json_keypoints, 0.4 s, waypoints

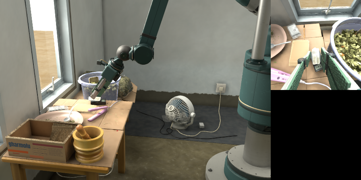R 638 694 66, 44 37 -82, 64 -77 0, 42. Camera -703 1375 642, 76 -54 -35, -58 -81 0
{"arm": {"points": [585.0, 649.8, 164.0, 618.4, 717.9, 65.9, 658.1, 669.9, 66.0]}}

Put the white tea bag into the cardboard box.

{"arm": {"points": [584.5, 650.1, 164.1, 630.4, 702.5, 65.8, 644.7, 685.3, 65.8]}}
